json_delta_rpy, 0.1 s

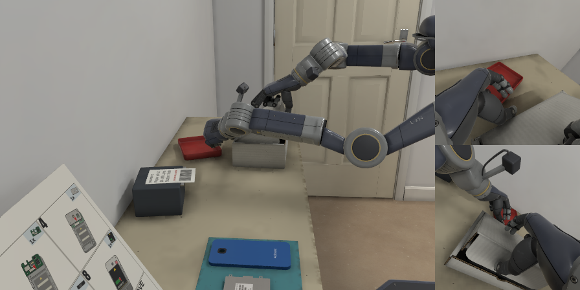R 570 -32 975, 17 -1 -99, 98 -9 17, 69, tips 15 6 124, 24 89 125, 7 89 125, -10 40 66, -21 39 59. L 707 -45 913, -21 -74 -64, -96 27 0, 25, tips 15 -27 124, 24 -67 125, 6 -67 125, -10 -40 66, -22 -39 59. Base. Camera 558 1099 1343, 14 -92 -37, -99 -14 -4

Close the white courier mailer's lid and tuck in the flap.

{"right": {"position": {"x": -0.1, "y": -0.5, "z": -1.1}, "grip": 0.56}, "left": {"grip": 0.35, "thumb": {"thumb_x": 0.0, "thumb_y": 1.5, "thumb_z": 0.2}}}
